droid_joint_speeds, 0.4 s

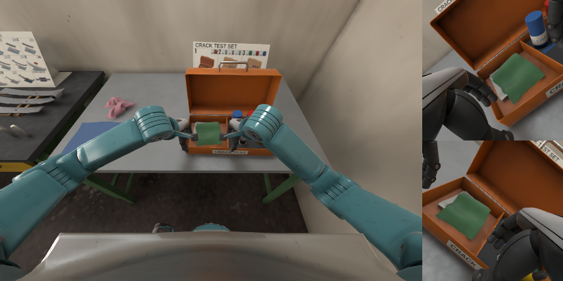R joints 38 21 -46 122 19 -101 55, 435 -76 959, -7 12 -99, 100 4 -7, 47, tips 15 15 125, 21 78 126, 4 78 125. L joints 49 32 -59 124 29 -94 69, 435 90 959, -7 -12 -99, -100 3 7, 54, tips 15 -13 124, 21 -80 125, 4 -82 125. Torso joints 353. Base. Head 0 54. Camera 126 0 1399, 58 0 -81, 0 -100 0

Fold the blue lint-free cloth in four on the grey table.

[0.08, 0.04, -0.07, 0.15, -0.11, -0.29, 0.00, 0.60, 0.000, 0.012, 0.000, 0.000, -0.008, -0.002, 0.000, -0.004, -0.001, 0.10, -0.02, -0.06, 0.12, -0.06, -0.33, 0.02, 0.61, 0.001, -0.018, -0.001, 0.000, 0.011, -0.001, 0.000, 0.006, -0.001, 0.000, 0.000, 0.000, 0.000, 0.00, 0.00]
